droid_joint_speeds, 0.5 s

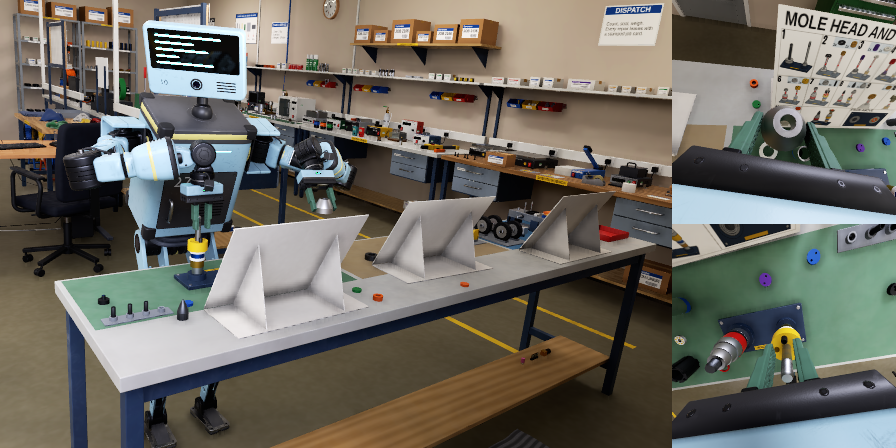R joints 108 37 -76 111 -91 101 70, 455 -146 1004, 1 1 -100, 5 -100 -1, 26. L joints 94 46 -57 118 -129 88 52, 570 199 1062, 67 -10 -74, -15 -99 0, 57. Torso joints 435. Base. Camera 1902 -775 1438, -77 59 -25, 59 80 9

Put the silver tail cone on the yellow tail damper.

[0.12, 0.09, -0.14, -0.50, -0.03, -0.08, -1.33, 0.74, 0.01, 0.00, 0.00, 0.00, 0.00, 0.00, 0.00, 0.57, -0.002, 0.000, 0.000, 0.000]
